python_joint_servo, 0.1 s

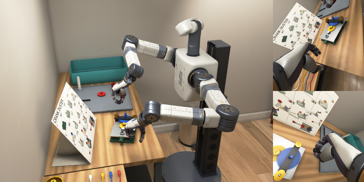R joints 109 8 -102 101 73 -92 114, 519 37 138, 0 0 -100, 93 -38 0, 16, tips 15 31 124, 24 62 125, 6 62 125, -10 43 56, -22 41 51. L joints 82 85 -74 99 113 -67 -39, 489 411 132, 0 0 -100, -64 77 0, 40, tips 15 -20 124, 23 -75 125, 6 -75 125, -10 -41 65, -22 -39 59. Torso joints 607. Base. Camera 677 1453 926, -16 -88 -45, -98 20 -2
right.servo_j([1.909, 0.138, -1.785, 1.760, 1.277, -1.607, 1.995])
right.gripper.move(0.016)
right.move_thumb(0.015, 0.031, 0.124)
right.move_index(0.024, 0.062, 0.125)
right.move_middle(0.006, 0.062, 0.125)
right.move_ring(-0.010, 0.043, 0.056)
right.move_little(-0.022, 0.041, 0.051)
left.servo_j([1.428, 1.478, -1.299, 1.733, 1.971, -1.177, -0.681])
left.gripper.move(0.040)
left.move_thumb(0.015, -0.020, 0.124)
left.move_index(0.023, -0.075, 0.125)
left.move_middle(0.006, -0.075, 0.125)
left.move_ring(-0.010, -0.041, 0.065)
left.move_little(-0.022, -0.039, 0.059)
torso.move(0.607)
base.move(0.000, 0.000, 0.000)

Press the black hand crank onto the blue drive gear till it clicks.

right.servo_j([1.901, 0.010, -1.747, 1.672, 1.290, -1.633, 1.994])
right.gripper.move(0.001)
right.move_thumb(0.016, 0.047, 0.119)
right.move_index(0.022, 0.055, 0.123)
right.move_middle(0.006, 0.054, 0.122)
right.move_ring(-0.011, 0.042, 0.056)
right.move_little(-0.021, 0.041, 0.051)
left.servo_j([1.427, 1.479, -1.299, 1.733, 1.973, -1.176, -0.682])
left.move_thumb(0.015, -0.019, 0.124)
left.move_little(-0.021, -0.039, 0.059)
